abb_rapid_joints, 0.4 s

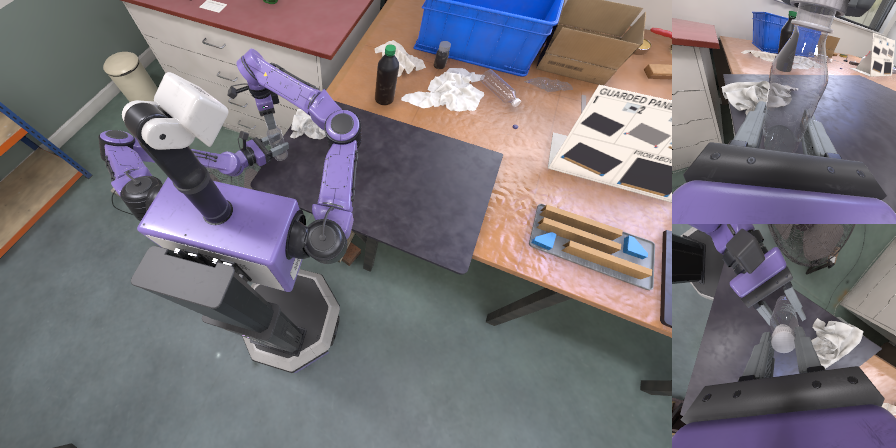R joints 104 0 90 69 64 117 -91, 495 84 1029, 0 0 -100, 85 53 0, 31. L joints 77 60 67 126 -56 42 107, 510 74 912, 78 -61 -14, -62 -79 0, 50. Torso joints 717. Base. Camera -200 -372 1823, 42 15 -90, 26 -96 -4
T_ROB_R: MoveAbsJ [103.9,0.1,90.0,69.0,63.7,116.9,-91.5], vmax, fine, tool0;
T_ROB_R: g_MoveTo 31.1;
T_ROB_L: MoveAbsJ [77.2,59.7,67.0,125.6,-56.3,42.5,106.8], vmax, fine, tool0;
T_ROB_L: g_MoveTo 49.8;
Set_torso [717.0];
Set_base [0.0,0.0,0.0];

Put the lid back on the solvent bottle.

T_ROB_R: MoveAbsJ [99.6,-0.2,95.5,68.7,54.8,122.3,-34.8], vmax, fine, tool0;
T_ROB_R: g_MoveTo 21.4;
T_ROB_L: MoveAbsJ [77.3,59.6,66.9,125.5,-56.1,42.5,106.7], vmax, fine, tool0;
T_ROB_L: g_MoveTo 44.0;
